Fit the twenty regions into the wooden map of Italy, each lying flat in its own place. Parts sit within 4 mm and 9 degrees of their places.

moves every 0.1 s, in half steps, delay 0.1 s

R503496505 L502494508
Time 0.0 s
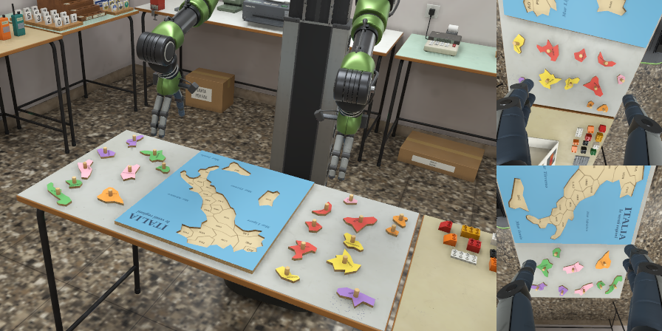C530 R455649571500600500468500405126t500425646i512574647m488574647e479563631 L569651531500600500532500595126t500575645i512426647m488426647e587555589

B502500500
B509500500
L503496507 B517500500
B526501499
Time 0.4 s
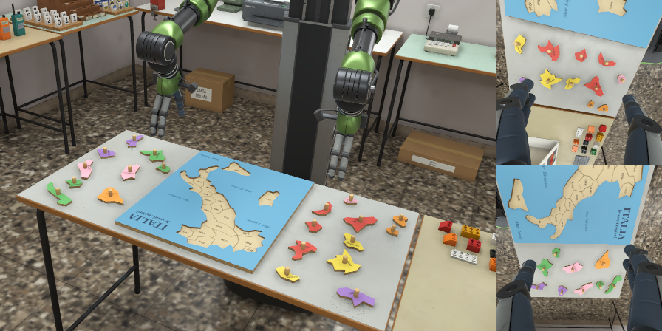C530 R455648570500600500468500405126t500425646i512574647m488574647e478563629 L569650530500600500532500595126t500575645i512426647m488426647e586554587

B534501499
B540501499
B544501500
B546502500
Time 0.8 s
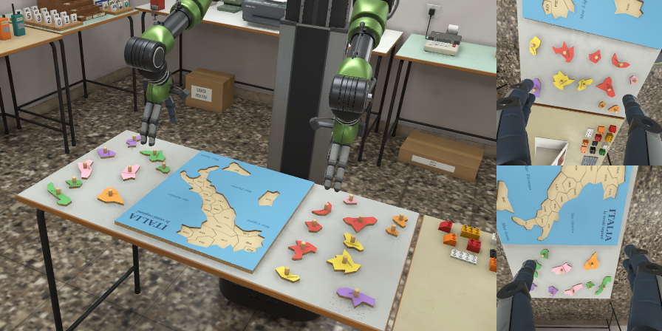C530 R449649553500600500468500405126t500425646i512574647m488574647e473562612 L564651513500600500532500595126t500575645i512426647m488426647e580554570

B547502499
B545501499
B543501499
R502496508 B538501500
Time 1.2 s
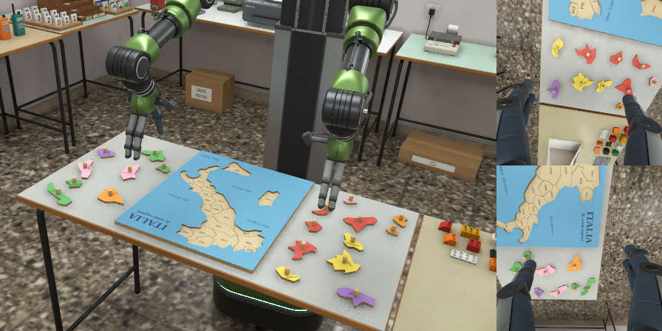C530 R443649535500600500468500405126t500425646i512574647m488574647e467563595 L558651495500600500532500595126t500575645i512426647m488426647e575554552

B532501499
B525500499
B517500500
B508500500
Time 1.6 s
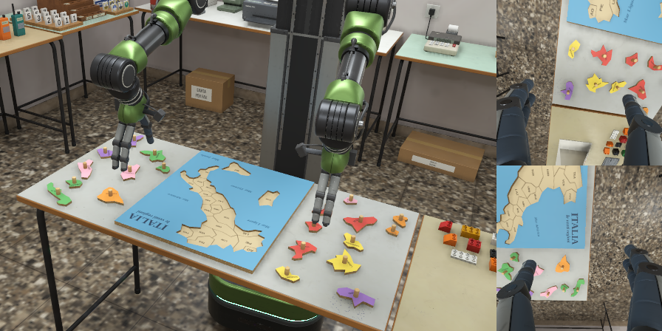C530 R440649524500600501468501405126t500425646i512574647m488574647e464563586 L554651484500600501532499595126t500575645i512426647m488426647e572554542

hold
hold
hold
hold
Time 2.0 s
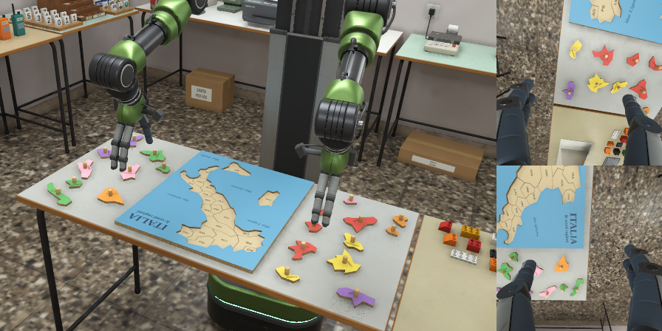C530 R440649525500600500468500405126t500425646i512574647m488574647e464564584 L554651484500600500532500595126t500575645i512426647m488426647e571554540

hold
hold
hold
hold
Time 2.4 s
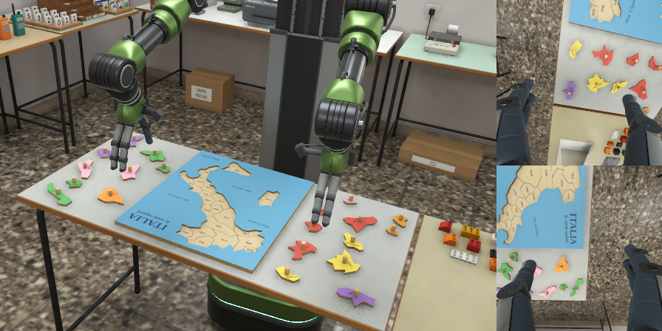C530 R440649524500600500468500405126t500425646i512574647m488574647e463562583 L554651484500600500532500595126t500575645i512426647m488426647e571554540

hold
R490494507496498502500t500502500i500498500m500498500 L507492505498504501500t500497500i500503500m500503500e506518513
R477494507493494503500t500511500i500489500m500489500 L513492500494510501500t500489500i500511500m500511500e511544523
R450494506488488503500t500512500i500488500m500488500 L524494490489518501500t500488500i500512500m500512500e519562540
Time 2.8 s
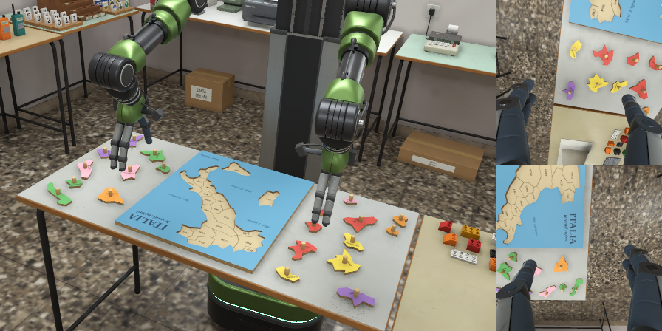C530 R438649524499600499469499405123t500429646i512569647m488569647e463564585 L554651483500600499534501594123t500571646i512431647m488431647e572557542

R426494512485482505500t500511499i500489499m500489499 L535494485486524502500t500489500i500511500m500511500e524566544
R403496525484474508500t500510499i500490499m500490499 L547494482481532502500t500489500i500511500m500511500e528568549
R389498542486466509500t500511500i500489500m500489500 L554494483477540502500t500489500i500511500m500511500e531570556
R387500561490462507500t500512500i500488500m500488500 L558496496476544501500t500489500i500511500m500511500
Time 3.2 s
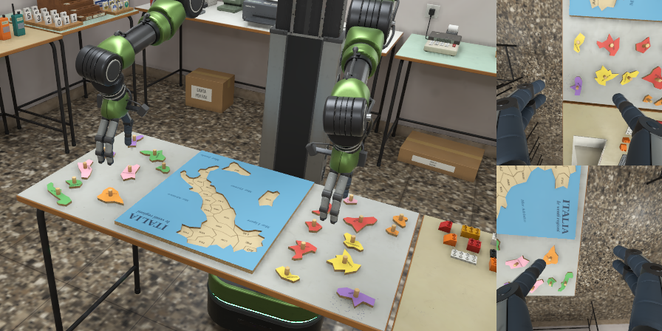C530 R427648526497600491479491403097t500442645i512556646m488556646e461567588 L560650480498600492546508588097t500558646i512444647m488444647e575566548

R394502580497460504500t500512500i500488500m500488500 L562498512476546501500t500489500i500511500m500511500
R407506596504460503500t500512500i500488500m500488500 L563502538479548499500t500489500i500511500m500511500
R419508608508460503500t500512500i500488500m500488500 L564504564482548495500t500489500i500511500m500511500
R432512617508460503500t500512500i500488500m500488500 L565508593486548494500t500489500i500512500m500512500
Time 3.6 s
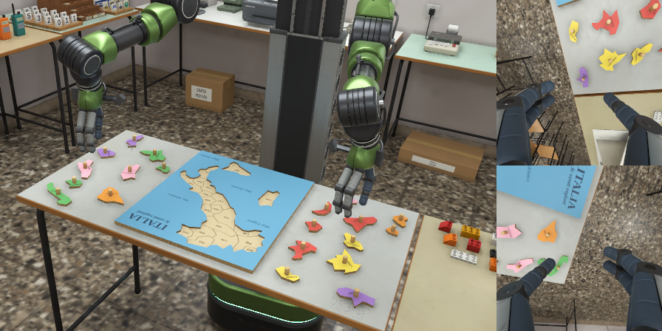C530 R409649538498599489501489401068t500457645i512542647m488542647e456573597 L569650482494598481567519572070t500544646i512457647m488457647e581580562

R441514622509460500500t500512500i500488500m500488500 L563510616489546492500t500488500i500512500m500512500
R447514625509462500500t500512500i500488500m500488500 L559514631491544491500t500488500i500512500m500512500
R451516628509462500500t500512500i500488500m500488500 L555514638495542489500t500487500i500513500m500513500
R453520627507464501500t500512500i500488500m500488500 L550516640497540490500t500487500i500513500m500513500
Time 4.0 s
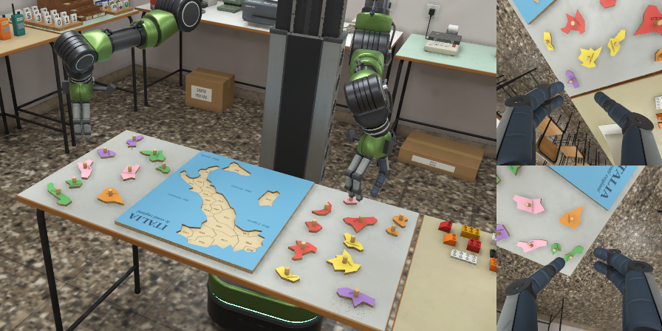C530 R398652560500600494526494403035t500474646i512526647m488526647e457584613 L580653503492597476586519548038t500528646i512473647m488473647e589596592

R454522626507464501500t500504499i500497499m500497499 L548516641497540490500t500496499i500503499m500503499
R454524625507462501500t500514495i500489497m500489497 L548520641497538490500t500485494i500511496m500511496
R455524622505462502500t500502500i500498500m500498500 L547520639497538490500t500496499i500503499m500503499
R455522613505466502500t500511497i500491498m500491498 L544520628497534490500t500487495i500511497m500511497
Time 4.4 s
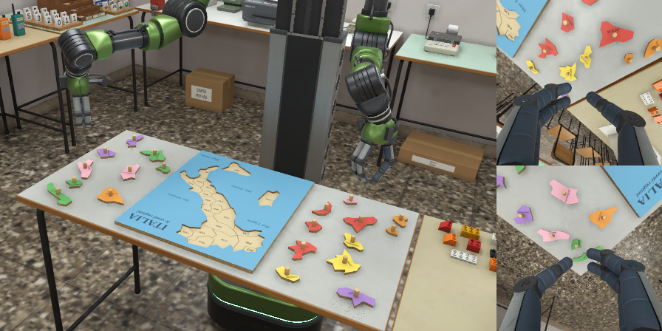C530 R390656580501600497545497411014t500485643i512516645m488516645e460590625 L588656525492597477595515528014t500514643i512484645m488484645e595600618

R458520598504470503500t500498502i500500501m500500501 L541518613498530492500t500481491i500516494m500516494
R465516575504476503500t500505499i500495499m500495499 L531516587499524494500t500502501i500499501m500499501
R475514554504482503500t500513494i500489496m500489496 L523512562498518496500t500498500i500503500m500503500
R486508531t500496501i500502501m500502501 L515508535499512498500t500513506i500492504m500492504
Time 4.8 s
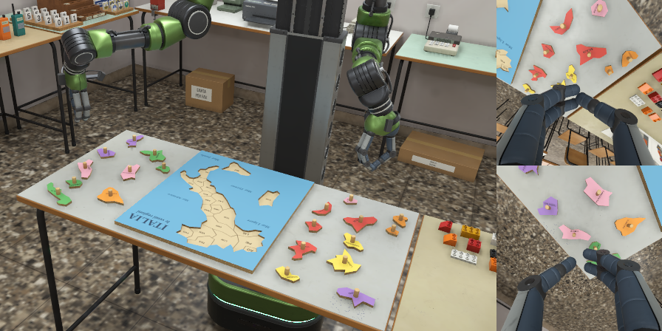C530 R384659594501600499558499419002t500491642i512510644m488510644e462593632 L593658541492597477599511513002t500508641i512490644m488490644e599598636

Rt500492503
R500500504 Lt500508504
Li500497501
hold
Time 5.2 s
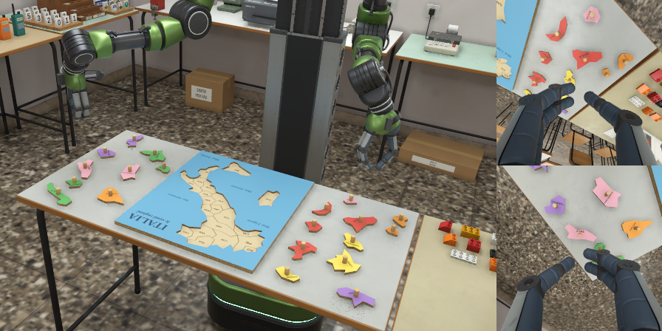C530 R383660596500600500560500420014t500484645i512515646m488515646e462593632 L594659543492597477599511510014t500516645i512485646m488485646e600597639

hold
hold
hold
R504496503 L504498503
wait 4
R503502501 L501504502
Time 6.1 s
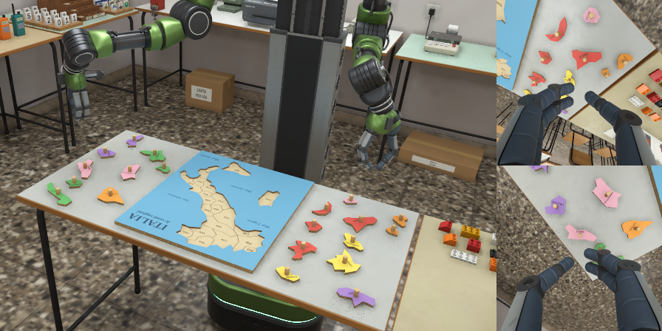C530 R383659596500600500560500420015t500484645i512516646m488516646e463593633 L594659543492597477599511510016t500517646i512484646m488485646e600597639

R503512501e500514500 L501514502e500514500
R503526501e500530500 L501528502e500530500
R503544501e500546500 L503546501e500546500
R501558502e497552499 L503560501e499554498
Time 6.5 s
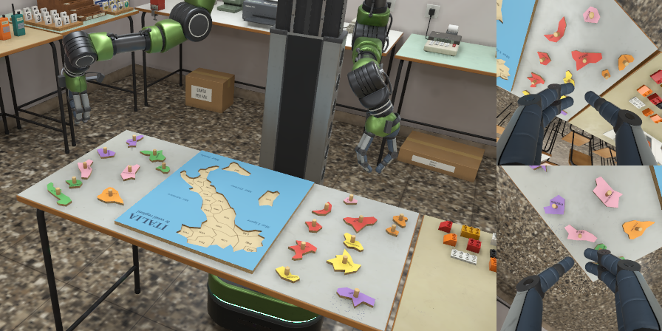C530 R383662596500600500560500420015t500484645i512516646m488516646e463595633 L594661544492597477599511510016t500517646i512484646m488485646e600599639

R501566502e497554499 L503566501e499556498
R501562502e497554499 L501564502e501556497
R501556502e500554500 L501558502e502556499
R503552501e500556500 L501554502e500556500
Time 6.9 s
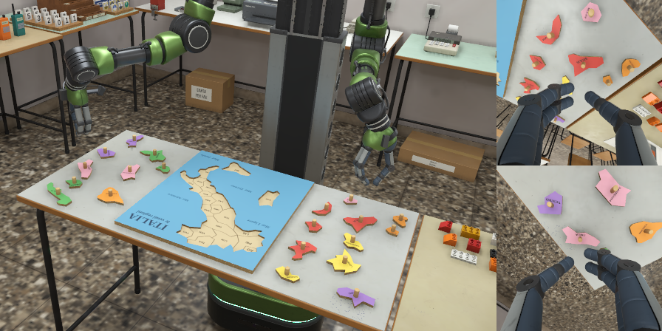C530 R383673596500600500560500420015t500484645i512516646m488516646e462603632 L594672544492597477599511510016t500517646i512484646m488485646e600607639

R503554501e500556500 L503554501e500556500
R503552501e500556500 L503552501e500556500
R501552502e500556500 L503552501e499556498
R500552500e500556500 L501554502e501556497
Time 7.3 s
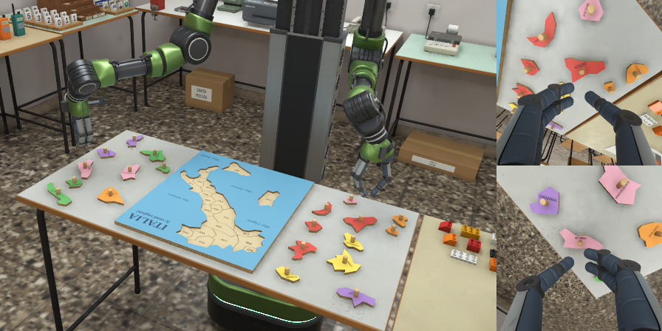C530 R383683596500600500560500420015t500484645i512516646m488516646e463614632 L594682544492597477599511510016t500517646i512484646m488485646e600619639

R501554502e500556500 L501554502e502556499
R501546502e500556500 L501548502e500556500
R503532501e501548502 L501534502e500548500
R503516501
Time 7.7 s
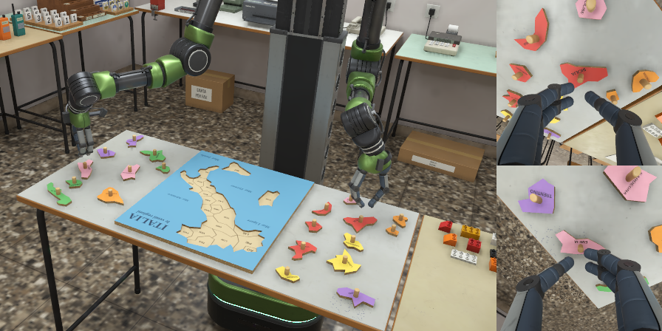C530 R383691596500600500560500420015t500484645i512516646m488516646e463623633 L594690544492597477599511510016t500517646i512484646m488485646e600628639

hold
hold
hold
L500516496499500498500
L499530489
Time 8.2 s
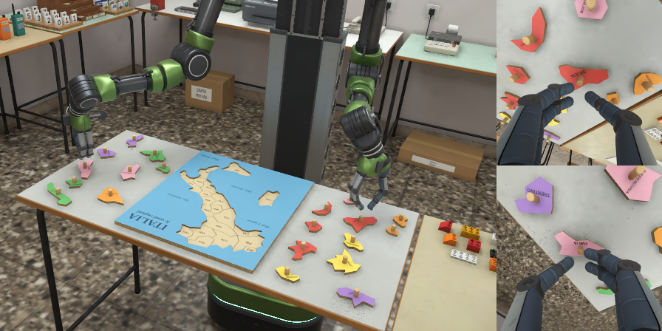C530 R383691596500600500560500420015t500484645i512516646m488516646e463625633 L594691544492597477599511510016t500517646i512484646m488485646e600629639

L499540489
L499538494
L502534499
R501498502 L501528502
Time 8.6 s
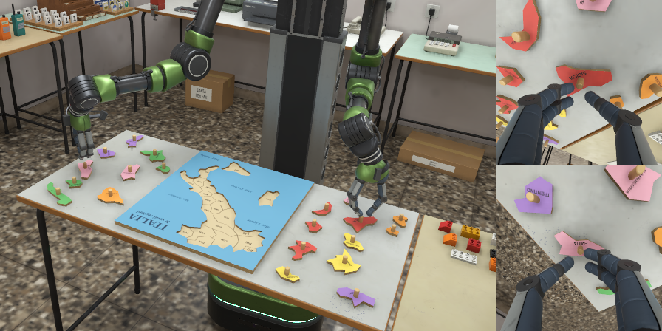C530 R383692596500600500560500420015t500484645i512516646m488516646e463625633 L594697542493597477599510510016t500517646i512484646m488485646e599630637

L501520502
L501514502
hold
hold
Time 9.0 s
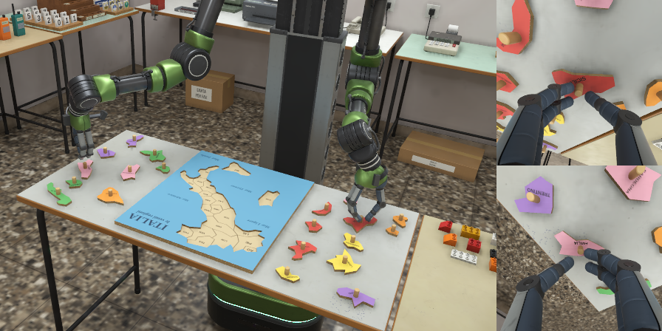C530 R383691596500600500560500420015t500484645i512516646m488516646e463625633 L594700542493597477599510510016t500517646i512484646m488485646e599630636

hold
hold
Lt500495500i500504501m500504501
hold
Lt500494500i500505500m500505500
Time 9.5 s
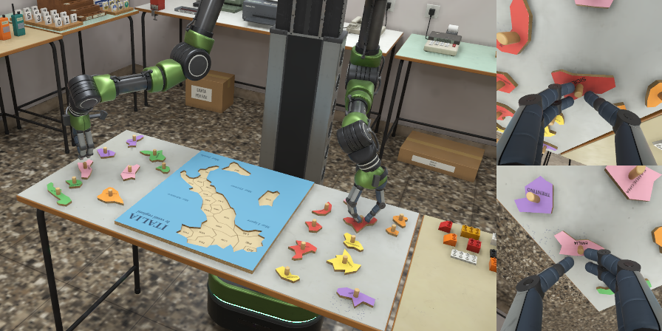C530 R383691596500600500560500420015t500484645i512516646m488516646e463625633 L594700542493597477599510510012t500515646i512486647m488486647e599630636

Lt500494500i500507500m500506500
Lt500499500i500502500m500506500
Li500501499m500506500
Lt500495498i500505498m500501499
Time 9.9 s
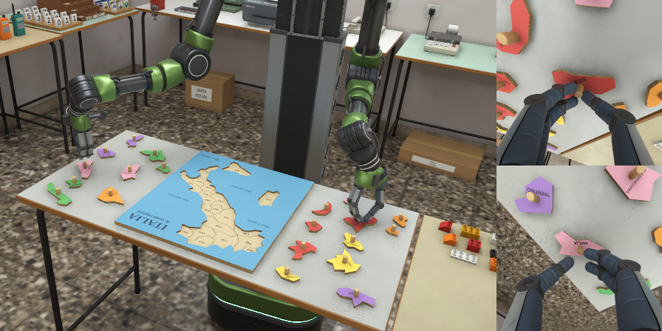C530 R383692596500600500560500420015t500484645i512516646m488516646e463625633 L594700542493597477599510510005t500512646i512488648m488493647e599630636

hold
Lm500499499
hold
L503488501
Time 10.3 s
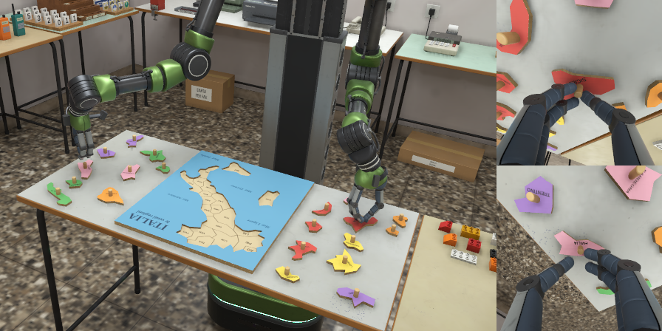C530 R383692596500600500560500420015t500484645i512516646m488516646e463625633 L594700542493597477599510510003t500510646i512488648m488493646e599630636

L503468501
L496450506
L487442511500504500500
L469446524500510500500
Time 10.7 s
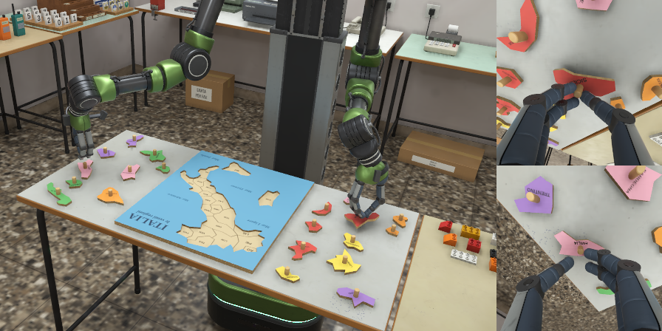C530 R383692596500600500560500420015t500484645i512516646m488516646e463625633 L594695542493597476599510510002t500510646i512487648m488494646e600630637

L449456538502516499500
L428466553503524501500
L411476563503530501500
L399484571503534501500
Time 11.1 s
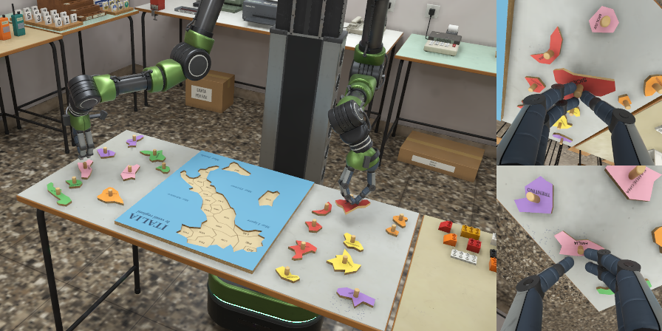C530 R383692596500600500560500420015t500484645i512516646m488516646e463625633 L585688548491597478600509501002t500510646i512487648m488494646e603629640

L394490576503534501500
L392492579504536503500
L392494579504536503500
L390494580504536503500
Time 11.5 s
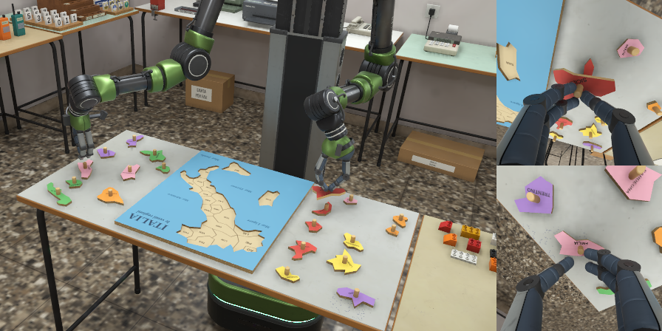C530 R383692596500600500560500420015t500484645i512516646m488516646e463625633 L567686560487597481598509482002t500510646i512487648m488493646e613627640

L390496580504536503500
L389498578504536503500
L389500578504538503500
L389502578504538503500
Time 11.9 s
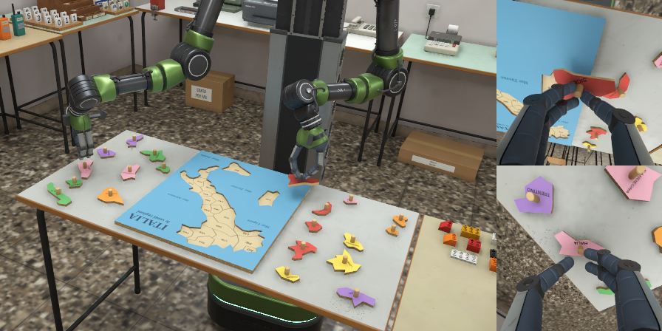C530 R383692596500600500560500420015t500484645i512516646m488516646e463625633 L549686573484598485592510463002t500510646i512487648m488493646e618628631

L390504580504536505500t500498499i500506498
L390504580504536505500
L389506578503536505500
L389506578502536504500
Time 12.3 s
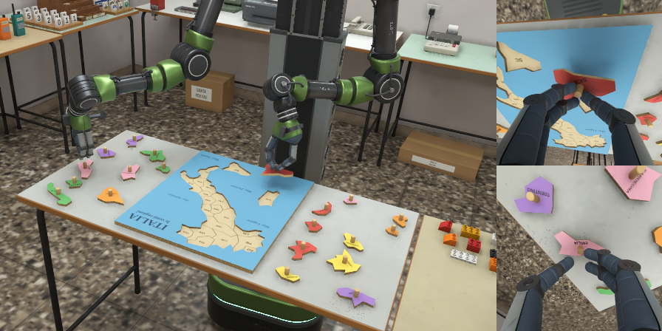C530 R383692596500600500560500420015t500484645i512516646m488516646e463625633 L529686587479597491581512443003t500510646i512488648m488493646e610630621

L390508580502536504500
L395510577504534503500
L405510570504532503500
L423508557501526502500
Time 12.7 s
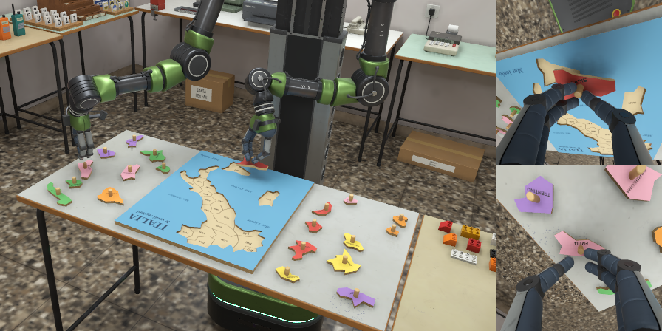C530 R383692596500600500560500420015t500484645i512516646m488516646e463625633 L513688598477597495570513430003t500510646i512488648m488493646e601631618

L443506543501520502500
L465504528501512502500
L483502515
hold
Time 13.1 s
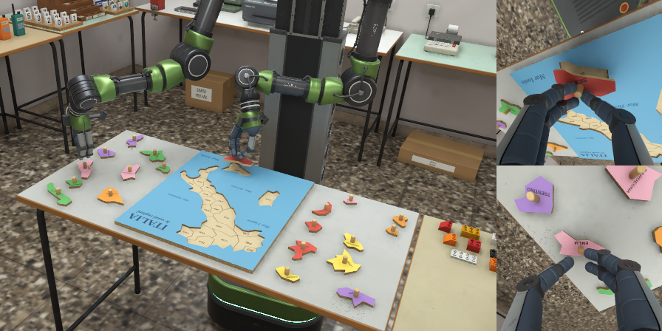C530 R383692596500600500560500420015t500484645i512516646m488516646e463625633 L503689605476597498562514423003t500510646i512488648m488493646e592632618

hold
hold
R501512497 L503516501502500504500
R499524494498498501500 L503534501
R501534493 L504546500504498503500
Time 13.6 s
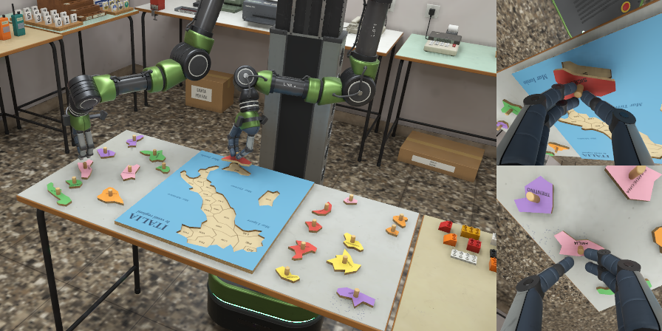C530 R383693596500600500560500420015t500484645i512516646m488516646e462625632 L503690605475597499562515423003t500510646i512488648m488493646e593632618

R502534495 L504544500
R502530499500500500500 L503534501
R503524501 L503522501
R501516502 L501512502
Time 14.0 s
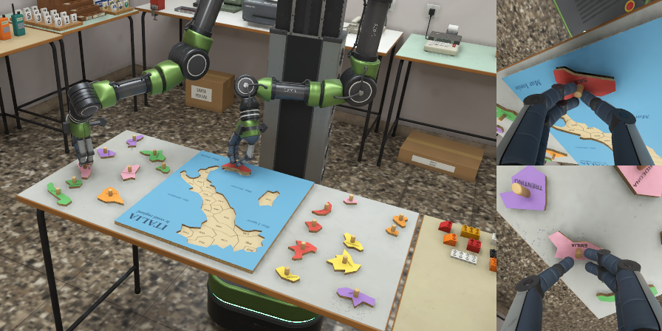C530 R383698595500600499560500420015t500484645i512516646m488516646e462624632 L503697605475597500562516423003t500510646i512488648m488493646e593632618

R503512501 L503508501
hold
L503502501
hold
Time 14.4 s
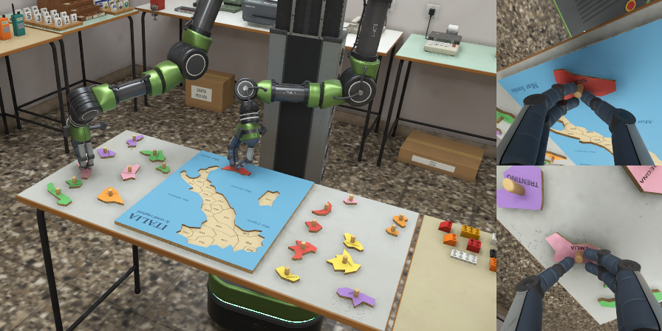C530 R383700595500600500560500420015t500484645i512516646m488516646e461624631 L503699605474597500562517423003t500510646i512488648m488493646e592632618

hold
Rt500504500i500496500m500496500 Lt500499500i500503499
R501498502 Lt500501500i500501500
Rt500504500i500496500m500496500 Lt500502500i500498500m500498500
Rt500504500i500496500m500496500 Lt500503500i500497500m500497500
Rt500504500i500496500m500496500 Lt500504500i500496500m500495500
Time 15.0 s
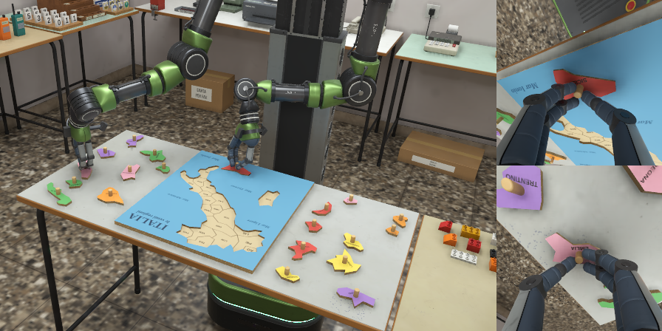C530 R383701595500600500560500420008t500487645i512512646m488512646e461624631 L503699605475597500562517423005t500512646i512486648m488493646e592632618

Rt500499500i500501500m500496500 Lt500505500i500496500m500493501
Rm500496500 Li500498499
Rm500496501 Li500500499
Rt500503499i500497499m500500499 Lm500498500
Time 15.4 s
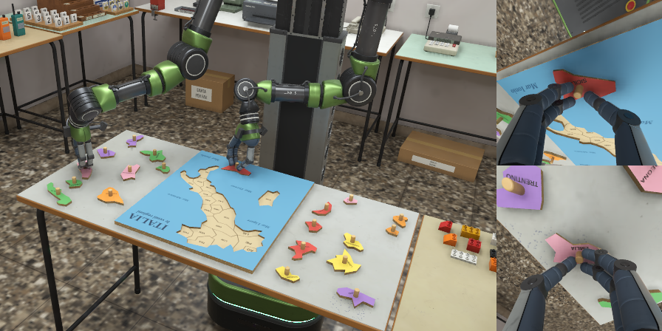C530 R383701595500600500560500420006t500487645i512513647m488508646e461624631 L503699605475597500562517423014t500516646i512483648m488487646e592632618

Lm500498500
Rm500501499 L503486501
L503464501
R503486501 L508454498
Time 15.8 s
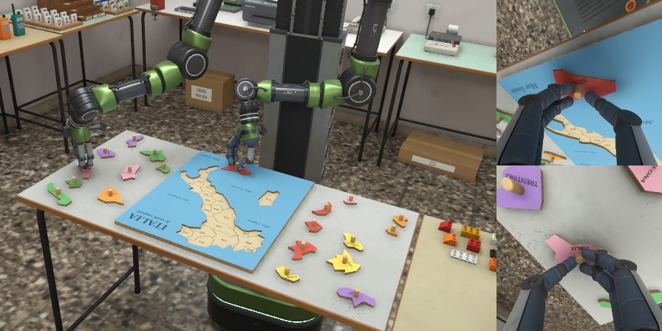C530 R383701595500600500560500420004t500488645i512512646m488507646e461624631 L503698605475597500562517423016t500517646i512483647m488484647e593632618

R503466501 L516462492
R507448497 L535476481501502497500
R518440491500498500500 L557486466
R539444479500494500500 L581490452502502495500
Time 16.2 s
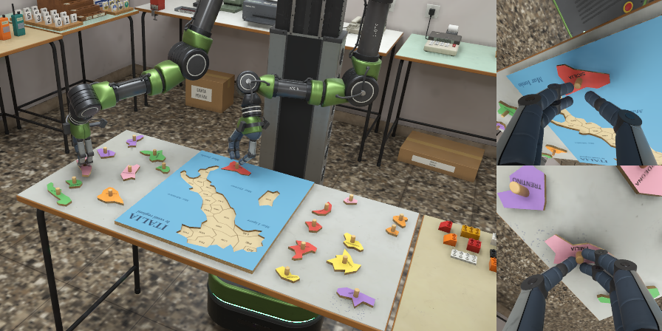C530 R383697595500600500560500420004t500489645i512512647m488507646e462625632 L505692604475597500562517423016t500517646i512483647m488484647e595632618

R561456466499492498500 L600490441501502493500
R583468451499488498500 L613490434503502492500
R602478440501486497500 L619490429502502490500
R615484431501482497500 L621492428502502490500
